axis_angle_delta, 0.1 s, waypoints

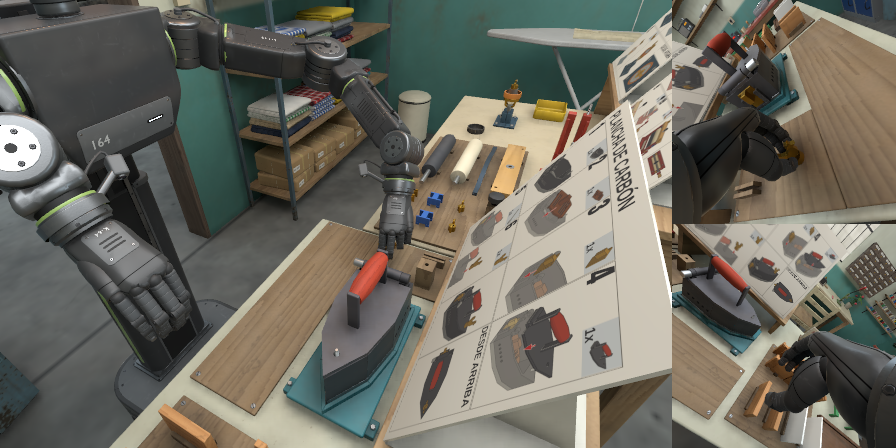R 456 -245 207, 0 0 -100, 100 0 0, 39, tips 13 13 104, 18 65 106, 4 65 106, -11 65 102, -23 67 92. L 581 157 25, 0 0 -100, -29 96 0, 13, tips 13 -27 104, 20 -54 105, 5 -53 105, -8 -34 55, -18 -33 49. Base. Camera 773 -391 533, -39 69 -61, 88 47 -4

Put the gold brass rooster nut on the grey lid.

right position: 0.0 -0.1 -0.1; rotation: 0.25 -0.95 -0.15 0.4; gripper: 4.0; thumb: 0.0 -0.1 0.0; ring: 0.0 0.0 0.0; little: 0.0 0.0 0.0
left position: 0.0 0.0 0.1; rotation: 0.10 0.99 -0.08 0.5; gripper: 1.1; thumb: 0.0 -0.2 0.1; index: 0.0 0.4 0.0; middle: 0.0 0.4 0.0; ring: 0.0 0.0 0.0; little: 0.0 0.0 0.0
base: 0.0 -0.1 0.0
